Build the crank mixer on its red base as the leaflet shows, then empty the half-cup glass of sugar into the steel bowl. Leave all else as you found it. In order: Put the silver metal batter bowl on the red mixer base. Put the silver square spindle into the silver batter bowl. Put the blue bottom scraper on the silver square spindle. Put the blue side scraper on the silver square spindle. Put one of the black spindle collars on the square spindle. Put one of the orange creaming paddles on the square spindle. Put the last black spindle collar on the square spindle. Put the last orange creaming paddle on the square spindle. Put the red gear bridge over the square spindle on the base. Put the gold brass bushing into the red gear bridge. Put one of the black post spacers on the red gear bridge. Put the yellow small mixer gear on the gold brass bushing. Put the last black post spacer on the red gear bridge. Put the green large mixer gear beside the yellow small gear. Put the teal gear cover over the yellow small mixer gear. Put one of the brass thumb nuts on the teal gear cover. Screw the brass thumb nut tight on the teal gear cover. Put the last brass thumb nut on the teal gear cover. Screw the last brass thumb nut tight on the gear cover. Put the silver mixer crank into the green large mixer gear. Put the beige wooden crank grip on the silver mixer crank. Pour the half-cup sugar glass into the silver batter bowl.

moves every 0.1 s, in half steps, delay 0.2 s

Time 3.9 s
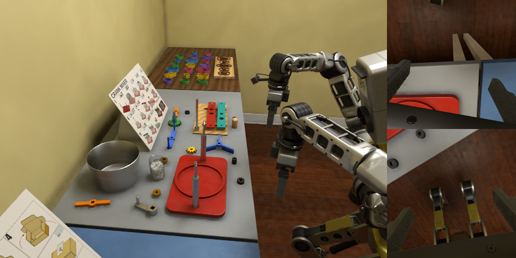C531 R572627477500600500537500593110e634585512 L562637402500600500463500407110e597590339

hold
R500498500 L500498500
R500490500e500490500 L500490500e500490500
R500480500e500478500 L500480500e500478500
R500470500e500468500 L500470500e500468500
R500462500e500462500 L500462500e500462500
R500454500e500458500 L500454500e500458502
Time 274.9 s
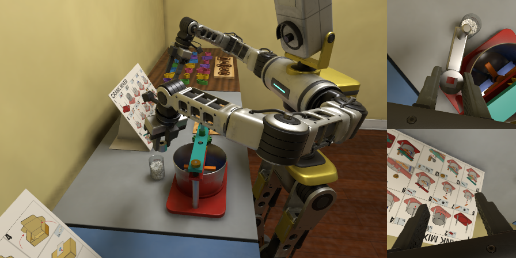C531 R473604537464593491553512416064e544583585 L475615426481593531585501552029e539568362

L561472581500528498500
L565492585500526498500
L565504587502526500500
L563516585502528500500
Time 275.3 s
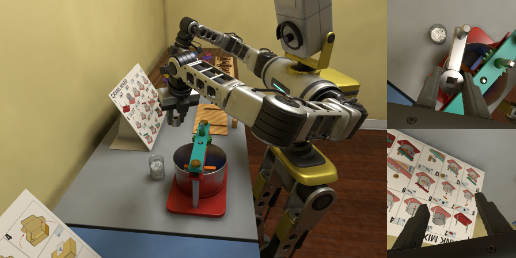C531 R473604537464593491553512416064e544583585 L487606442488593533594500533029e536564368

L563526583500528500500
L555528573500524500500e480500540
L545526557502520500500e484502534
L530518536502514500500
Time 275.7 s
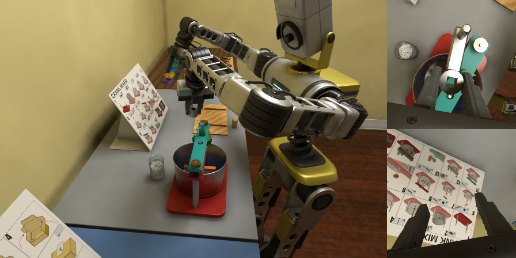C531 R473604537464593491553512416064e543583585 L501610461495593535599500513029e531564376

hold
L502502502
hold
hold
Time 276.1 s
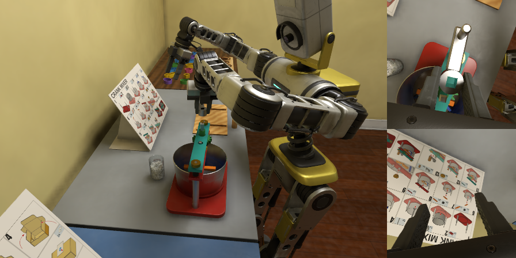C531 R473604537464593491553512416064e543583585 L506613467498593536600500505029e530564379

L498500480
L496502462500500498500
L499508456
L500512464
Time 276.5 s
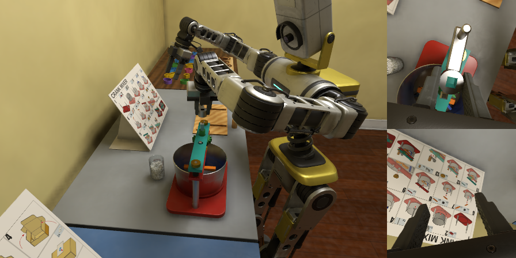C531 R473604537464593490553512416064e543583585 L505613463498593536600500505029e531565376

L500514480
L500514494
L498514500
L498512500
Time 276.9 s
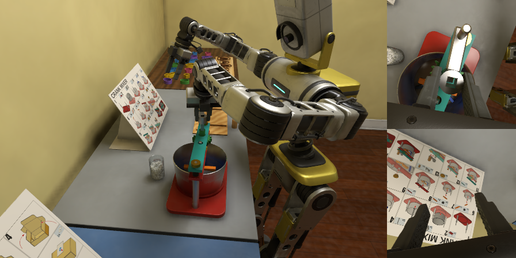C531 R473604537464593491553512416064e543583585 L506616458499593536600499505029e533568371

hold
L500502500
hold
hold
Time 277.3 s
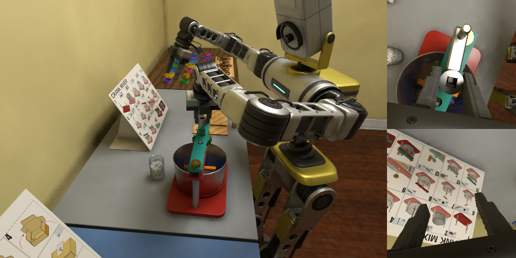C531 R473604537464593491553512416064e543583585 L505618458499593536600500505029e533568371

L500512500
L502526500
L502526500
L500518500
L500510500
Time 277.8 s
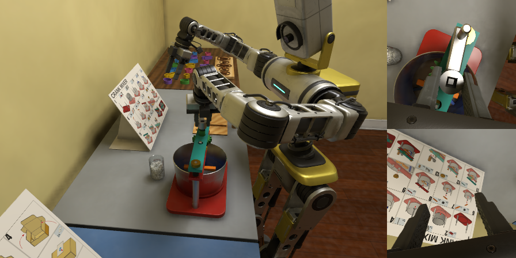C531 R473604537464593491553512416064e543583585 L506621458499593536600499505029e532570371

L500504500
hold
hold
R518514504502490498500 L500500500500500500535
R538528508504480494500 L500496500
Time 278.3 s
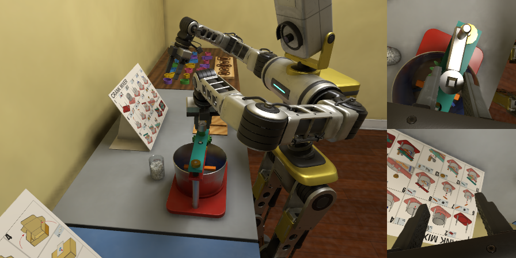C531 R473604537464593491553512416064e543583585 L505623458499593536600500505029e532571371

R554540511504472492500 L500474500
R562546513504466492500 L500448500
R568550515504464492500 L500434498498498500500
R568550515504464490500 L500432494496498502500
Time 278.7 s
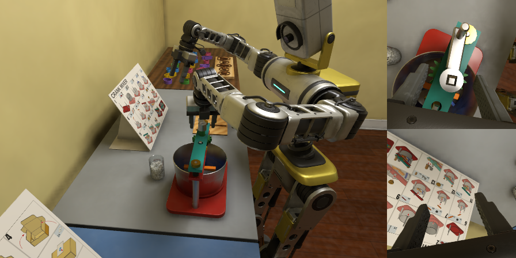C531 R482611539469594488566512426064e554585589 L505619458499593536600500505064e533569371

R568548513502464492500e564514509 L502450468494500504500e520468484
R566548513502462492500 L505470438492500506500e532480460
R566548513500462492500 L509484412490498508500e545490441
R568550513500464492500 L509492396488498510500e555496433
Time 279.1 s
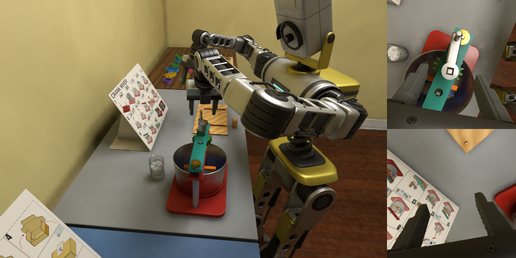C531 R497622542479596483584509447064e568588591 L506607453496594533600502506064e537562368

R568548515500464494500 L509498390488498510500e563502431
R568548515498462494500 L509498390488498510500
R568548513496462494500 L509498388488498510500
R568548513496462494500 L509498388486498508500
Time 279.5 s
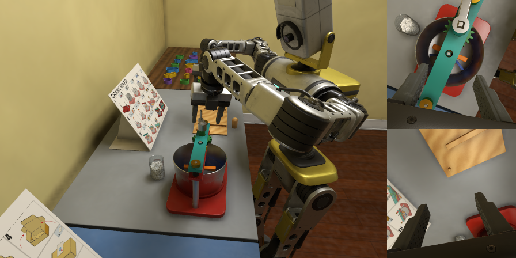C531 R511632545489597478596505473064e583589590 L508605431489596525599510507064e550563353

R568548515496462496500 L511500390486498508500
R566548515496464496500e558500483 L509500390486498510500
R566548515494464496500e550506481 L509498390486498510500
R566548515492462496500 L509498390488498510500
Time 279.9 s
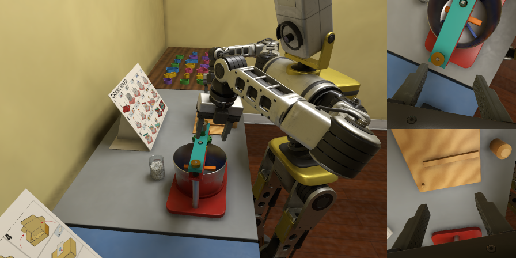C531 R526643548499596473600501501064e596589586 L510605407482597516598517507064e566568342

R566548515492462498500 L509500390488498510500
R566546513492464498500 L509500388486498510500
R554538511494470498500e530498484 L509498390486498510500
R540528510494478498500 L509498390488498510500
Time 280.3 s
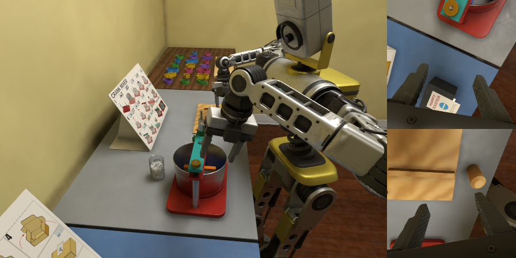C531 R541654551509595469596500528064e606588582 L513605383474596507596526506064e582574335

R522514506496488500500 L509498390488498510500
R508504502 L509498394488498508500
L507498412488498508500
L507500434492498506500
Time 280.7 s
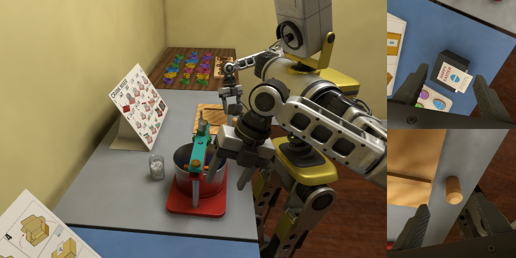C531 R548659553514593467591501541064e609588580 L515604359467594498594533505064e596580333

L504500464
L500500488498498500500
hold
hold
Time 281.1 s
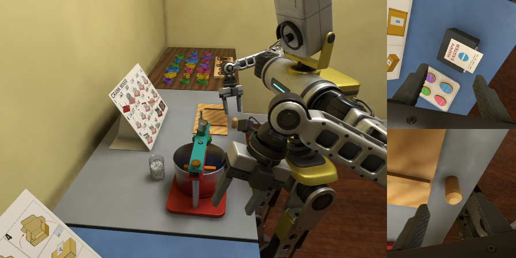C531 R548659553514593467591501541064e609588580 L516604347464593494593537504064e600581333

hold
hold
R506520492500500498482
R512542484e492492506
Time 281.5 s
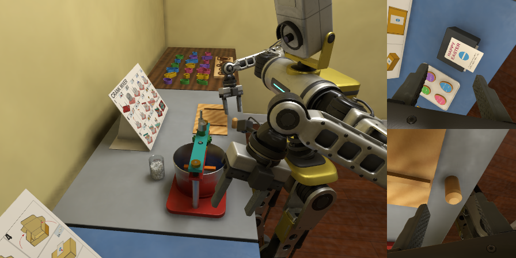C531 R548659553514593467591501541064e609588580 L516604347464593493593536504064e600581333

R512548482e482484512
R508546484e480490514
R506538488502502500500
R504528490
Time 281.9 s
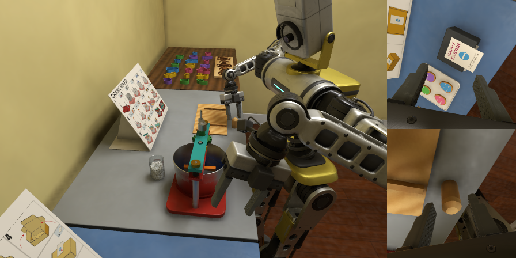C531 R550667550515593467591500541046e607586582 L516604347464593493593536504064e600581333

R504514494500500500500
hold
hold
R498500500500500500460
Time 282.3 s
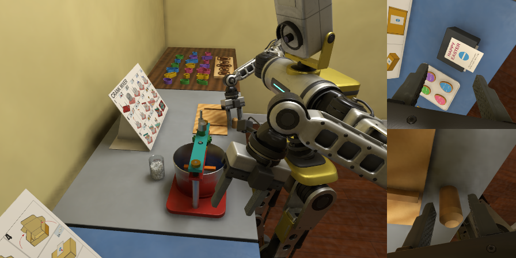C531 R551672548515593467591499541046e604586583 L516604347464593493593536504064e600581333

R500500500500500500460
R500500500500500500460
R500500500500500500490
R498494500500500500490
R496472498500500500490
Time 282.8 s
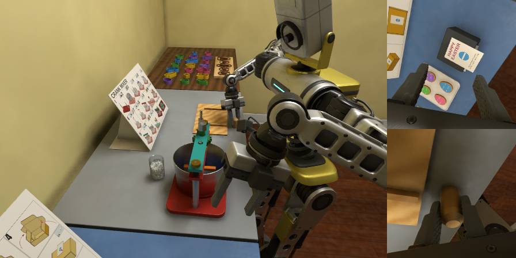C531 R551672548515593467591499541027e604586583 L516604347464593493593536504064e600581333

R492446494e514492492 Le498500500
R476424486500498500500e502496498 Le500502500
R460412478500496500500e480502510 Le502502500
R452410471e460506520
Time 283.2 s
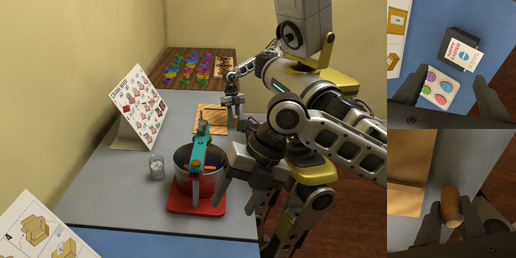C531 R549664547515593468591500541027e605585582 L516604347464593493593536504064e600581333

R450410469498496500500e448508523
R448410467498496500500e434510525
R448412467500496500500
R446412465500496500500
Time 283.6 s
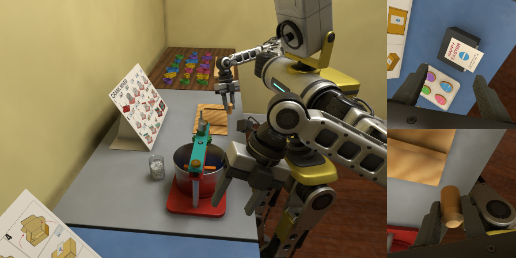C531 R539644542516593468590500544027e595587587 L516604347464593493593536504064e600581333

R446414463498496498500
R446416457498496498500
R445420449
R445428439500496500500
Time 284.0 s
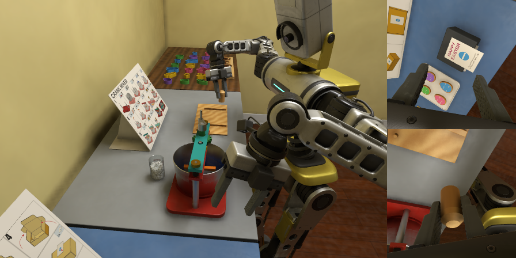C531 R528625534517593469589499546027e575586591 L516604347464593493593536504064e600581333

R447436429
R451446419498496500500
R455456413498496500500
R459470406e391478451
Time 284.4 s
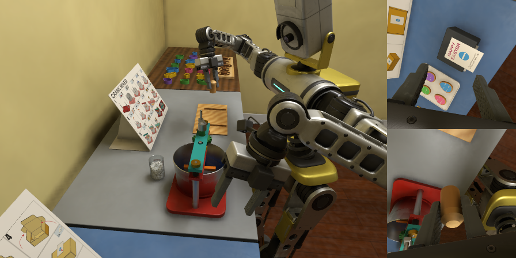C531 R517610520518593469587499548027e548584587 L516604347464593493593536504064e600581333

R461482402500498500500
R465492398500496502500
R469498398498496502500
R471500398498496500500
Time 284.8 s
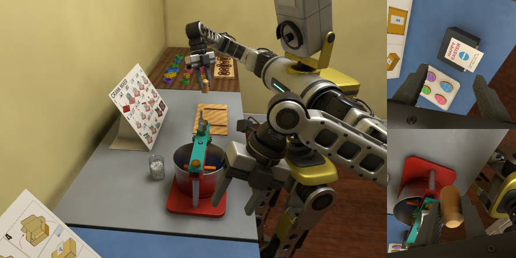C531 R509605503519593470586498550027e530580578 L516604347464593493593536504064e600581333

R471502402e433484423
R475502416500498500500
R481500438498498502500
R490500468
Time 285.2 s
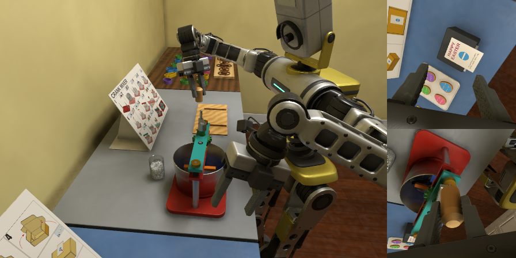C531 R502605478521593471585498553027e510576558 L516604347464593493593536504064e600581333

hold
R500500500
hold
R502500500
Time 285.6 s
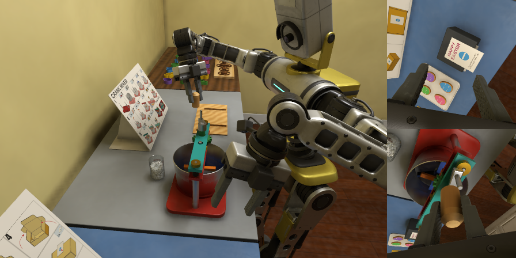C531 R500605472520593470584499554027e508576554 L516604347464593493593536504064e600581333

R512502500
R522504500
R524508500
R518510500
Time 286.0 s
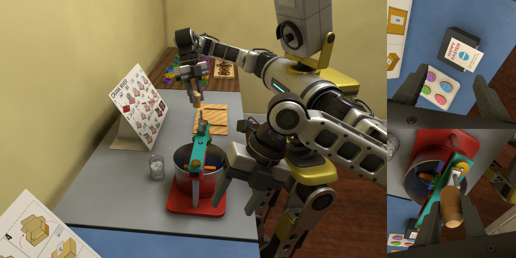C531 R502605472520593470584499554027e508576555 L516604347464593493593536504064e600581333

R510512498
R502514498
R500514500500500502500
R500512502
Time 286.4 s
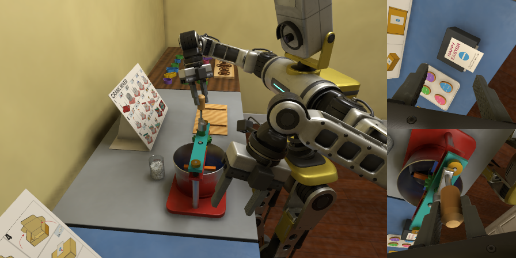C531 R505608472520593470584499554027e509577556 L516604347464593493593536504064e600581333

R500508500
hold
hold
hold
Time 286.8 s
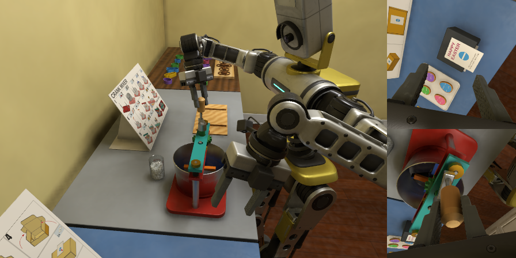C531 R505609472519593470584500554027e509578556 L516604347464593493593536504064e600581333

R500520500
R500540500
R500540502
R500526502
R500512502
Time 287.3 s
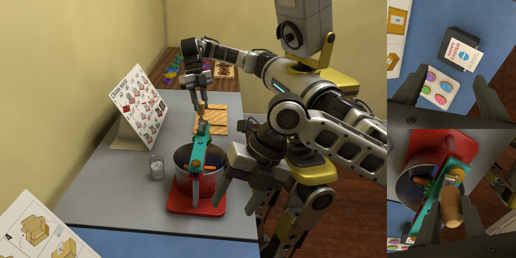C531 R505615472520593470584500554027e509581557 L516604347464593493593536504064e600581333

hold
hold
hold
R500502500502500500537
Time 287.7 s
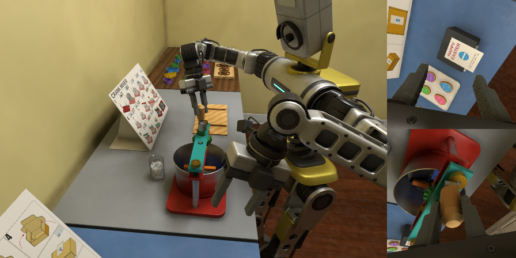C531 R505617472519593469584500554027e509582558 L516604347464593493593536504064e600581333

hold
hold
hold
R500484500
R500458500
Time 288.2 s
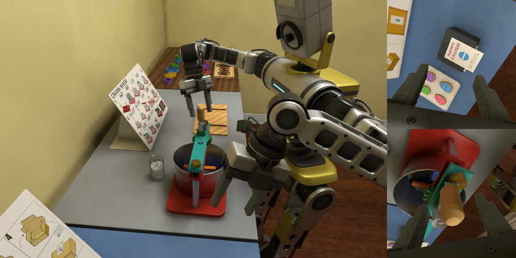C531 R505617472519593470584500554064e509582557 L516604347464593493593536504064e600581333

R498442500498504500500e502470498
R496442502496510504500
R490466512494516508500
R482502524490522510500
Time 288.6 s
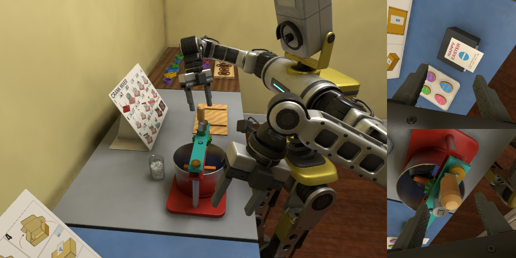C531 R505608472518593469585501552064e510577557 L516604347464593493593536504064e600581333

R476532534486528510500
R474546536484530510500
R474552534482530510500
R472554532482530510500
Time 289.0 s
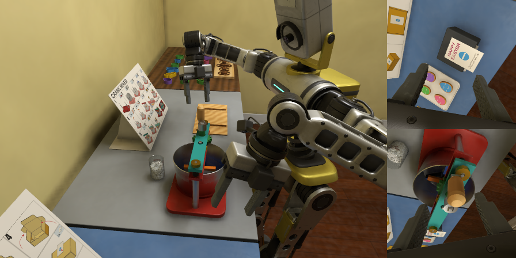C531 R501610477505591459593511535064e518581568 L516604347464593493593536504064e600581333

R470554530480530510500
R470554526478530508500
R470556520476530506500
R468558512476528506500
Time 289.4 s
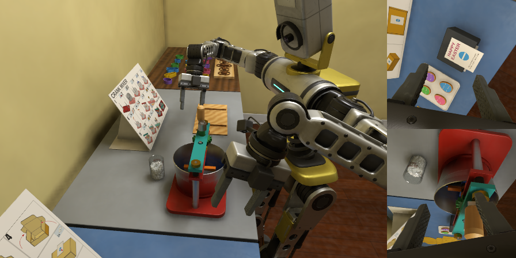C531 R494622484488584447597521511064e532587579 L516604347464593493593536504064e600581333

R466558506476528506500
R464558500474528506500
R466556494472526504500
R466556488470524504500
